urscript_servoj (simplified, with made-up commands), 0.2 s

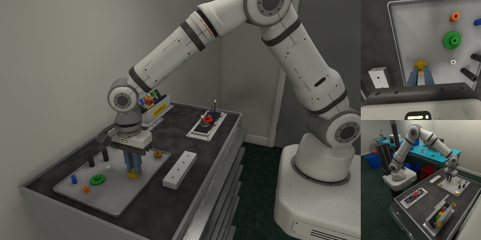R joints -29 33 95 0 52 -59, 554 274 23, 0 0 -100, 100 -3 0, 13. Torso joints 517. Base. Camera 207 726 457, 36 -81 -46, -92 -40 -2
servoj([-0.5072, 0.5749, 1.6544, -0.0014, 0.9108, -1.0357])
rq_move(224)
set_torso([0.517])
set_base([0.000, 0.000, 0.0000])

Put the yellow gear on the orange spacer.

servoj([-0.5018, 0.5464, 1.6549, -0.0012, 0.9385, -1.0412])
rq_move(254)
